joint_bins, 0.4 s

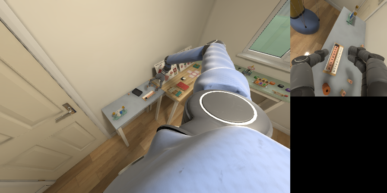R joints 79 73 -114 68 -50 53 68, 642 -688 160, 9 70 -71, 90 25 35, 60, tips 0 -42 177, 15 40 178, -15 40 178. Torso joints 923. Base. Head -43 49. Camera 112 -65 936, 48 -45 -76, -68 -73 0

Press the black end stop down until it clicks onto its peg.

done
